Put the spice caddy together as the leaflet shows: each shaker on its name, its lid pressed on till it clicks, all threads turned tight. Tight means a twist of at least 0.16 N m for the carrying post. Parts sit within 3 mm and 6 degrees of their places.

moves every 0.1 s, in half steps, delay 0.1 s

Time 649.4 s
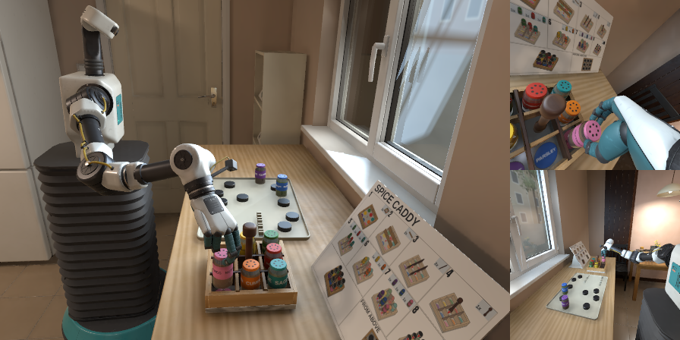C521 R488615405500600499564499423032t516523624i524571625m506571625r490543556l478541551e401588458

R496530500
R497522503
R497512503
R497504503
R497502503t500508499i499496500m500497500
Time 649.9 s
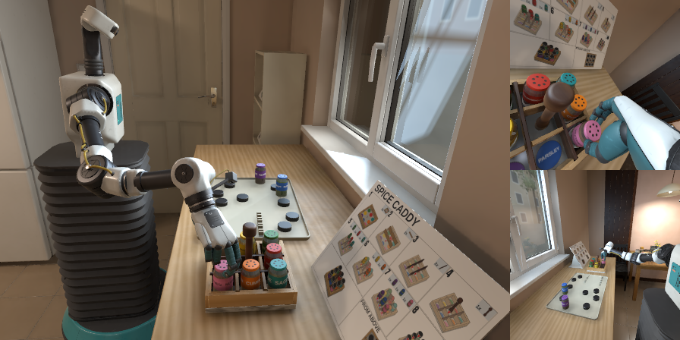C521 R488622405500600499564499423032t516523624i524571625m506571625r490543556l478541551e400591459

R497500503t500503500i500499500m500499500
Rt500499500i500501500m500501500
R497502503t500497500i500503500m500503500
Rt500496500i500504500m500504500
hold
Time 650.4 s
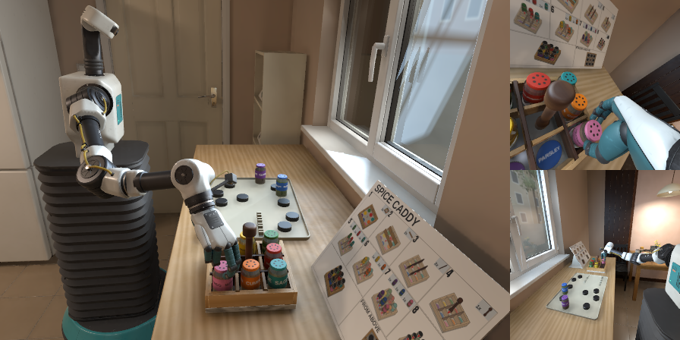C521 R488623405500600499564499423037t515521624i524573625m506573625r490543556l478541551e400591459

Rt500497500r500499502l500499502
Ri500501500m500501500r500497503l500499504
R497480501t500498500m500501500r500498506l500499503
R497458501r500499504l501499505
R497430507500494500500t500497500i500503500m500503500l501499504
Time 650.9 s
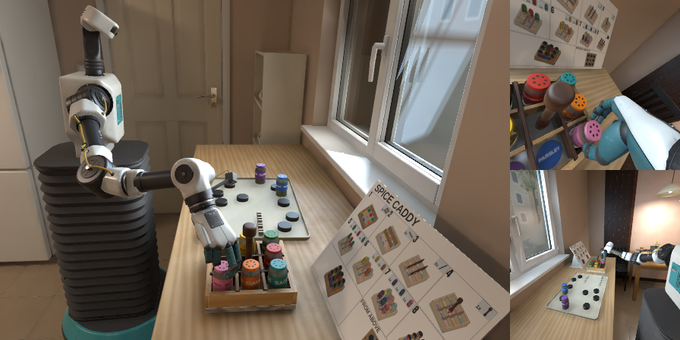C521 R488621405500600499564499423044t515518624i524576625m506576625r490540561l478540555e400591459

R499406519500486500500r500500502l501499504
R501402539500478500500i500502500r500500502l500500502
R505414568500470500500r500500502
R508436593500466500500r500500502
R509454606502464501500r500500502
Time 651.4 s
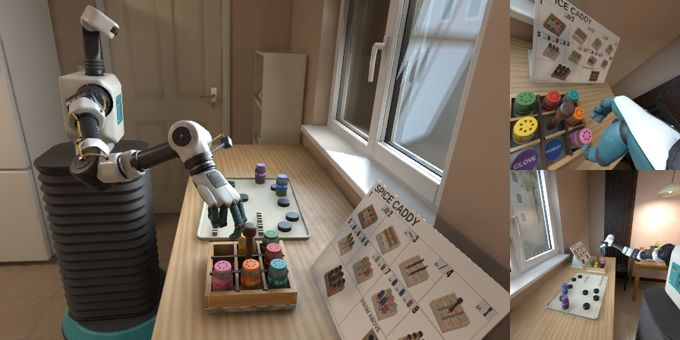C521 R489600415500600498577499436049t515515624i524579625m506579625r490540564l478539559e399584455

R509468612502464501500
R511478613502464501500
R512484616502462501500
R512488616503462499500
R512490617503462499500
